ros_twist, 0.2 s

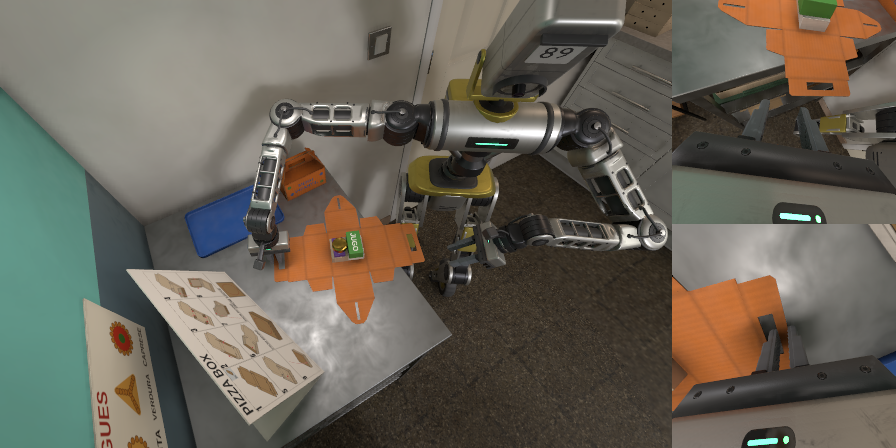R 318 -561 864, 0 -2 -100, 23 -97 2, 13. L 293 -40 926, 2 -72 -69, -100 -2 0, 40. Base. Camera 723 -297 1696, -55 -9 -83, -11 99 -4

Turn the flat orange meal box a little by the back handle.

right_twist: {linear: {x: -0.033, y: 0.037, z: 0.000}, angular: {x: -0.01, y: 0.00, z: -0.54}}
right_gripper: {position: 0.008}
left_twist: {linear: {x: 0.000, y: 0.000, z: 0.000}, angular: {x: 0.00, y: 0.00, z: 0.00}}
left_gripper: {position: 0.040}
cmd_vel: {linear: {x: 0.000, y: 0.000}, angular: {z: 0.00}}
